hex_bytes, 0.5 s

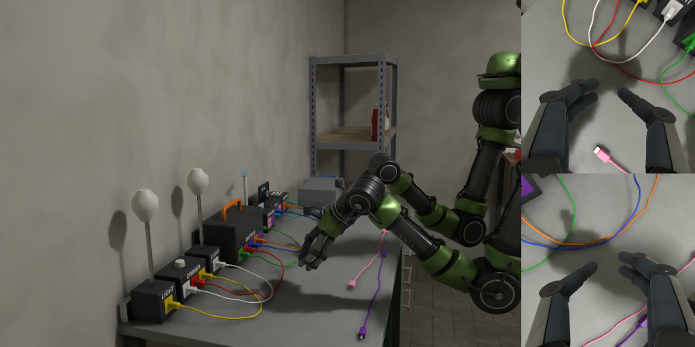R 229 437 1302, -24 81 54, 82 -12 55, 29, tips 0 -24 146, 12 22 147, -12 22 147. L 95 436 1034, -57 82 -2, -12 -5 99, 27, tips 0 22 146, 12 -21 146, -12 -22 147. Base. Camera 526, -1 20 98, 100 4 0

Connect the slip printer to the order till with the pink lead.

81CD4794E76054FB83C4C8008008008008008008008008005457FD6E697F5C948BC99800800800800800800800800800800800800
